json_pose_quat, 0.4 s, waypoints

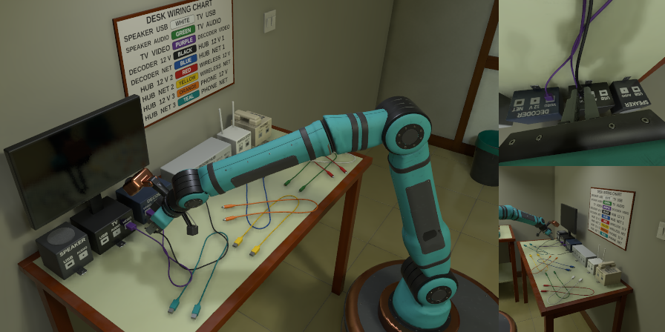R 915 -52 90, 55 -28 -79, 46 89 0, 10. Base. Camera 723 928 915, -8 -84 -54, -100 9 0
{"arm": {"position": [0.915, -0.052, 0.090], "rotation": [0.317, 0.225, 0.918, -0.075], "gripper": 0.010}, "base": [0.000, 0.000, 0.000]}

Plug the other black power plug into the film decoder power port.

{"arm": {"position": [0.868, -0.150, 0.078], "rotation": [0.312, 0.289, 0.899, -0.102], "gripper": 0.000}}
